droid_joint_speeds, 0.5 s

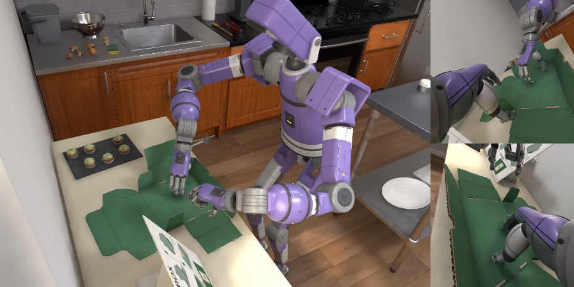R joints 90 38 -89 99 56 -44 23, 513 -37 867, 1 1 -100, 69 73 1, 59, tips 15 8 124, 21 83 125, 4 81 125, -12 84 122. L joints 51 38 -19 93 88 -60 -48, 550 149 956, 23 -38 -89, -44 78 -45, 48, tips 16 -4 124, 15 -91 125, 6 -44 74, -10 -41 66. Torso joints 457. Base. Camera 947 782 1772, -46 -65 -60, -84 54 5

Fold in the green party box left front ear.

[0.00, 0.00, 0.00, 0.00, 0.00, 0.00, 0.00, 0.54, -0.002, -0.004, -0.001, 0.000, 0.000, 0.000, 0.000, 0.000, 0.000, 0.000, 0.000, 0.000, -0.78, 0.31, 0.33, 0.83, 0.02, 0.29, 0.21, 0.49, 0.000, 0.000, 0.000, 0.000, 0.000, 0.000, 0.000, 0.000, 0.000, 0.000, 0.000, 0.000, 0.000, 0.000, 0.000, 0.000]
